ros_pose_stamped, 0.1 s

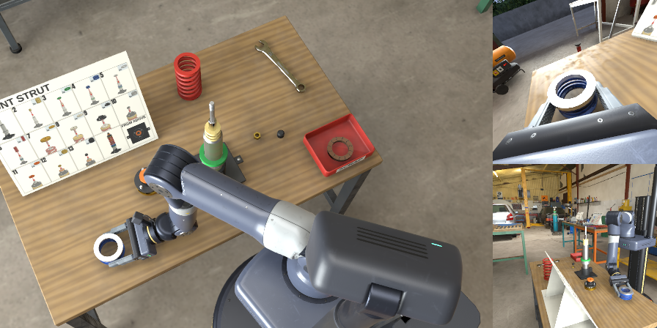R 474 340 25, 36 85 -38, 92 -39 0, 74. Base. Camera -39 360 1584, 28 -28 -92, -64 -77 4
pose: {position: {x: 0.4740, y: 0.3403, z: 0.0247}, orientation: {x: -0.694, y: -0.457, z: -0.465, w: 0.307}}
gripper: {position: 0.0741}
base: {forward: 0.0000, left: 0.0000, turn_left: 0.000}

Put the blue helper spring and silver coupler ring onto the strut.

pose: {position: {x: 0.4744, y: 0.3340, z: 0.0473}, orientation: {x: -0.695, y: -0.451, z: -0.470, w: 0.303}}
gripper: {position: 0.0692}
base: {forward: 0.0000, left: 0.0001, turn_left: 0.000}
